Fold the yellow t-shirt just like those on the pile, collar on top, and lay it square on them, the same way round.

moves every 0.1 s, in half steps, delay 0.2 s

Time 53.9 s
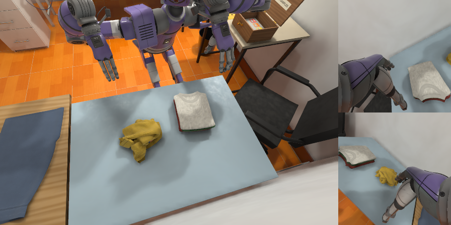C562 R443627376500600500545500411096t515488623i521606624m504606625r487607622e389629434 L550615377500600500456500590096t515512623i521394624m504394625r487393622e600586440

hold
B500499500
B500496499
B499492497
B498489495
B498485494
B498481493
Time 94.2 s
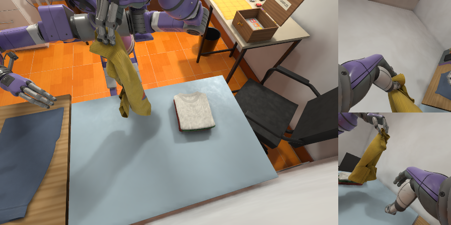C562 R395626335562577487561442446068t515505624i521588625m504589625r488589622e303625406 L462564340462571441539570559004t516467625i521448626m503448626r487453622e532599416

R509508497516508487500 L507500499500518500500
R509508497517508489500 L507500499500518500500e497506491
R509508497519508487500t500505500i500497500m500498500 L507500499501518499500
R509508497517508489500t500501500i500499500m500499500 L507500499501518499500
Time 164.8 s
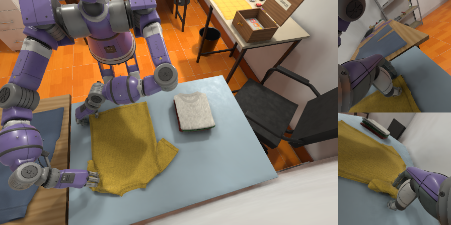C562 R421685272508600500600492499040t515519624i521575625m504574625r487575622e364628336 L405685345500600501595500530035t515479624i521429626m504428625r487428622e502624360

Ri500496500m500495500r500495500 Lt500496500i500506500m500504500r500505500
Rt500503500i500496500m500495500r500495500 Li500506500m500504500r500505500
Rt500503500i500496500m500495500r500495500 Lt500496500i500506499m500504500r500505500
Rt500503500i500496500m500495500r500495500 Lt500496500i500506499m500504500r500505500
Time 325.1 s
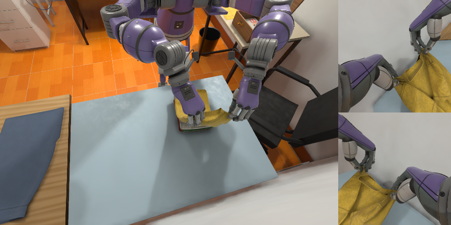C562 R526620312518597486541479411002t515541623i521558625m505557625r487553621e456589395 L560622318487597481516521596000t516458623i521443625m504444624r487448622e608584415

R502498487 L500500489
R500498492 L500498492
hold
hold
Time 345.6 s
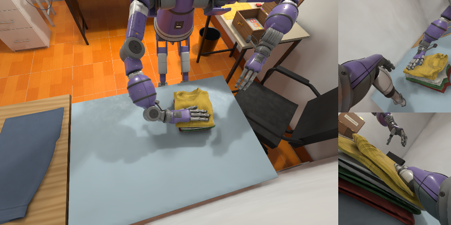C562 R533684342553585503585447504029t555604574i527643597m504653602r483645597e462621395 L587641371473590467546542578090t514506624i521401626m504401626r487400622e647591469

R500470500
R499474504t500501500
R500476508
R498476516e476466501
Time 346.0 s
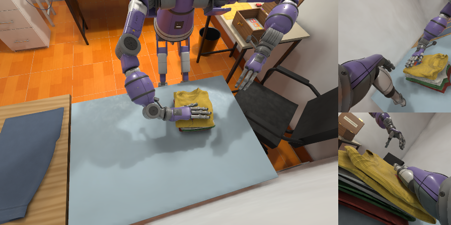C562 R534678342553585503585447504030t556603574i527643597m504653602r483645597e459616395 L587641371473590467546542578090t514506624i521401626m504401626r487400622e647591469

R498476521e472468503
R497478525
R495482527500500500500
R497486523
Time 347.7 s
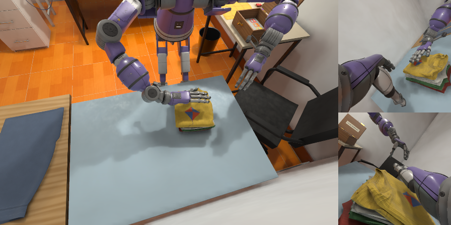C562 R532670360553585502585447503029t556604574i527643597m504653602r483645597e440606400 L587641371473590467546542578090t514506624i521401626m504401626r487400622e647591469

R501506541
R502512540
R502520540
R503524531
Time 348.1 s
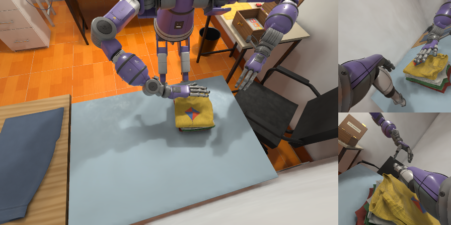C562 R533671369553585501585447502029t556604574i527643597m504653602r483645597e435606402 L587641371473590467546542578090t514506624i521401626m504401626r487400622e647591469

R501530518
R500534508
R500530503
R499524501
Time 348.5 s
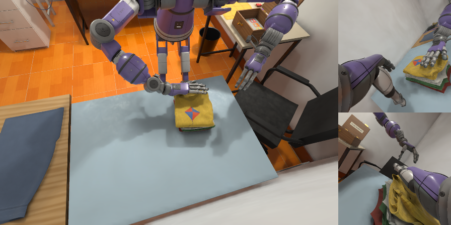C562 R533677374553585501585447502029t556604574i527643597m504653602r483645597e434611403 L587641371473590467546542578090t514506624i521401626m504401626r487400622e647591469

R500514500
hold
hold
hold
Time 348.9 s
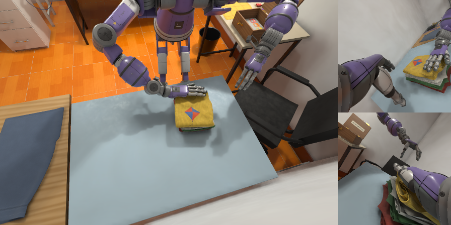C562 R533681375553585501585447502029t556604574i527643597m504653602r483645597e435614403 L587641371473590467546542578090t514506624i521401626m504401626r487400622e647591469

R500502500
R500504500
R500508500
R500510500
R500512500
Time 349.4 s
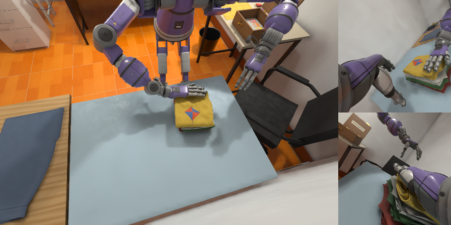C562 R533682375553585501585447502029t556604574i527643597m504653602r483645597e435614403 L587641371473590467546542578090t514506624i521401626m504401626r487400622e647591469

R500512500
R500512500
R500512500
R500510500
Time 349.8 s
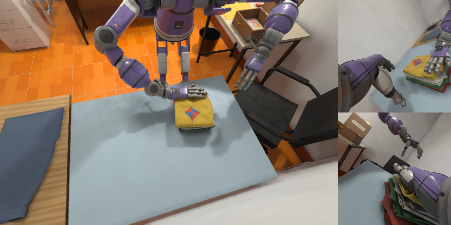C562 R533684375553585501585447502029t556604574i527643597m504653602r483645597e436616403 L587641371473590467546542578090t514506624i521401626m504401626r487400622e647591469

R500506500
hold
hold
hold
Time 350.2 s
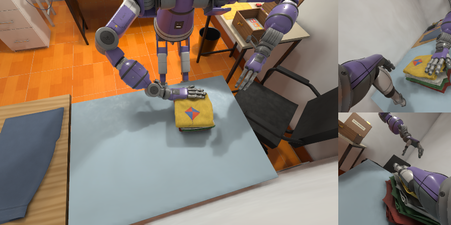C562 R533686375553585501585447502029t556604574i527643597m504653602r483645597e436617403 L587641371473590467546542578090t514506624i521401626m504401626r487400622e647591469

R500504500t499500500
R500506500
R500508500
R500508500t500500501
R500508500
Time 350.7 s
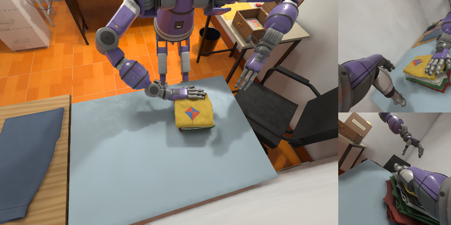C562 R533686375553585501585447502029t555604574i527643597m504653602r483645597e436617403 L587641371473590467546542578090t514506624i521401626m504401626r487400622e647591469

hold
hold
R500494500t501500500
R500480500
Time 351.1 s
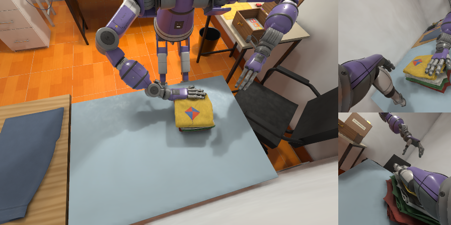C562 R533686375552585501585448502029t555604575i527643597m504654602r483645597e436617403 L587641371473590467546542578090t514506624i521401626m504401626r487400622e647591469

R500464500t502500499
R499450499t497501500
R494444497501502501500t497501500e490452498
R489442494500506503500t499500500e486446503
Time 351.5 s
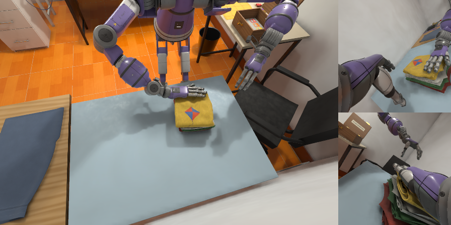C562 R533679375553585501585447502029t556604574i527643597m504653602r483645597e435613403 L587641371473590467546542578090t514506624i521401626m504401626r487400622e647591469

R482444493500506503500e480448508
R476450490501506504500e482454510
R473458487500508506500
R472464486500510506500
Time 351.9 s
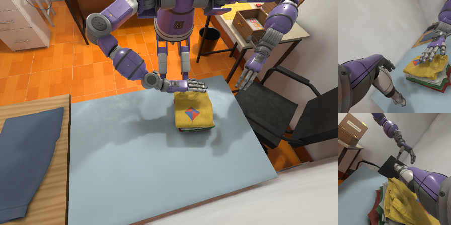C562 R529668373550586499586450498029t555604574i527643597m504653602r483645597e431601405 L587641371473590467546542578090t514506624i521401626m504401626r487400622e647591469

R466468486501510507500
R461470483501510507500
R455472480501510507500
R452474480501510507500
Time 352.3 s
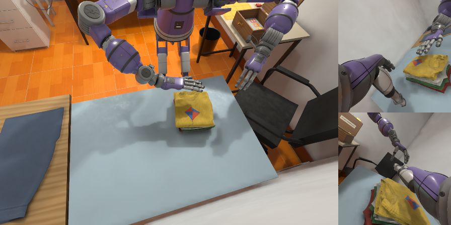C562 R522660369546589496588454491029t555604574i527643597m504653602r483645597e426593409 L587641371473590467546542578090t514506624i521401626m504401626r487400622e647591469

R452476480501512507500
R451478478501512507500e479480524
R448478478501510510500e477488525
R451482478501510510500e480492522
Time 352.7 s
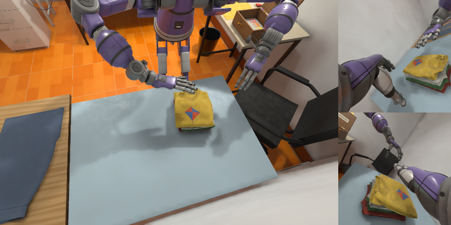C562 R511655365541591493589458483029t555604574i527643597m504653602r483645597e422587414 L587641371473590467546542578090t514506624i521401626m504401626r487400622e647591469

R451484478501510507500e480492522
R452484477501510507500e483492520
R455486477503510509500e487494515
R455486477503512509500e487492518
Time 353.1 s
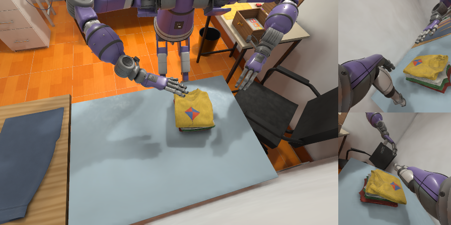C562 R500652360535593491590464476029t555604574i527643597m504653602r483645597e418585418 L587641371473590467546543578090t514506624i521401626m504401626r487400622e647591469

R452486477503512509500e489492517
R452488477503510509500e491496511
R452490477503510509500e490498513
R455494477503510509500e493504507
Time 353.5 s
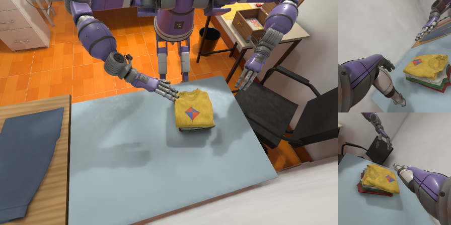C562 R489649355528595490590470468029t555604574i527643597m504653602r483645597e415584422 L587641371473590467546543578090t514506624i521401626m504401626r487400622e647591469

R461494480501508507500e494504506
R472496486503506506500e497502503
R485498493
hold
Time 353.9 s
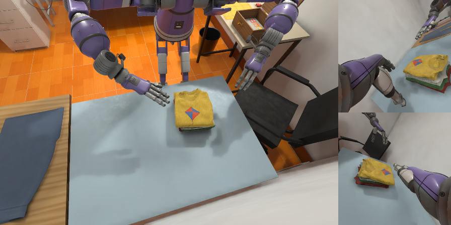C562 R481648351523597491589475462029t555604574i527643597m504653602r483645597e414585423 L587641371473590467546542578090t514506624i521401626m504401626r487400622e647591469

hold
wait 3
R503500500
hold
hold
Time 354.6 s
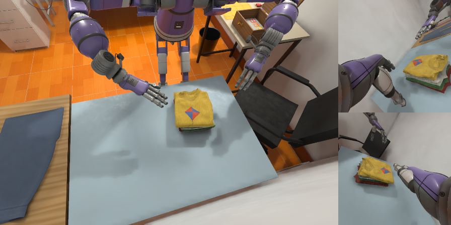C562 R480647350522597491589476462029t555604574i527643597m504653602r483645597e414585423 L587641371473590467546542578090t514506624i521401626m504401626r487400622e647591469

hold
R503500497503506497500
R504500496507510493500
R509500494510514487500e496520499
R510500493513520485500e491526503
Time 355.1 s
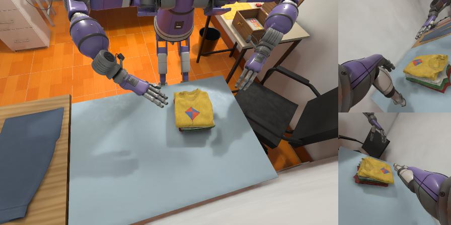C562 R481647350523597492588475459029t555604574i527643597m504653602r483645597e414585423 L587641371473590467546542578090t514506624i521401626m504401626r487400622e647591469

R510502493517522483500e493522504
R511502494516522482500e494518503
R513502493514522483500e496516501
R514500494516522482500e497514500
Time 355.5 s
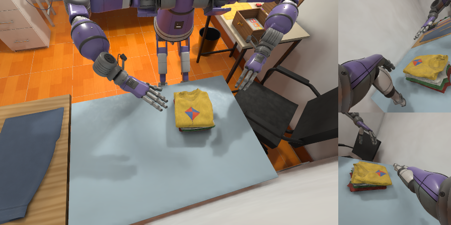C562 R483648349534594498578471444029t555604574i527643597m504653602r483645597e413590423 L587641371473590467546542578090t514506624i521401626m504401626r487400622e647591469

R513502496517520483500
R514500494514520483500
R514502494514522483500
R513502496517522483500
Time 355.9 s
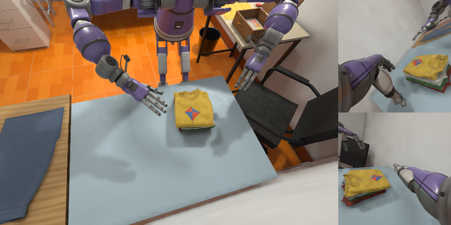C562 R487647348546589503564470429029t555604574i527643597m504653602r483645597e412592423 L587641371473590467546542578090t514506624i521401626m504401626r487400622e647591469

R513502496517520483500
R514502497514520483500
R514502497514520483500
R514502497516522485500
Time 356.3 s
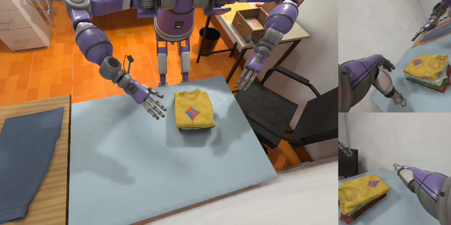C562 R490648347557582505547472416029t555604574i527643597m504653602r483645597e412593423 L587641371473590467546542578090t514506624i521401626m504401626r487400622e647591469

R516502496516522485500
R517502497514520483500
R516504499516520482500
R516502499516522482500
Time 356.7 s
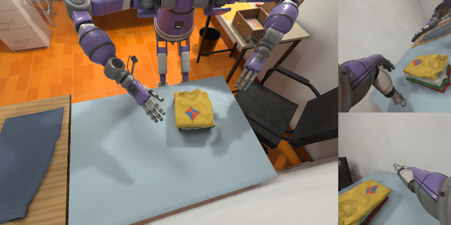C562 R494648346567574504530478407029t555604574i527643597m504653602r483645597e413593422 L587641371473590467546542578090t514506624i521401626m504401626r487400622e647591469

R517502497517522483500
R517502497516520485500
R517502497514522483500
R517502500514522483500
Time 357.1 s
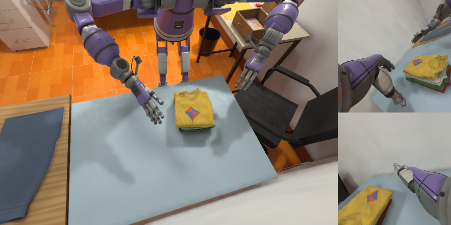C562 R498648346577564501512487402029t555604574i527643597m504653602r483645597e413593421 L587641371473590467546542578090t514506624i521401626m504401626r487400622e647591469

R517502500516520482500e500514497 Le500498500
R518502499517520483500e500522497 Le500498500
R517502497516522485500
R517502500516522485500
